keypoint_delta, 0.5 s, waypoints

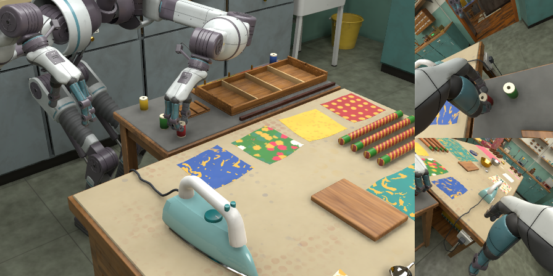R -356 620 1189, 0 100 0, 80 0 -60, 119, tips 21 -14 152, 30 130 154, 6 130 155. L -82 760 1375, -1 100 0, 53 0 85, 22, tips 22 -35 154, 29 -79 154, 5 -76 155. Base. Camera 808, 0 51 86, 100 0 0

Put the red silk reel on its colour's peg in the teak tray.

R500500500 L500500500492500486508500514t500495499i500504499m501501499
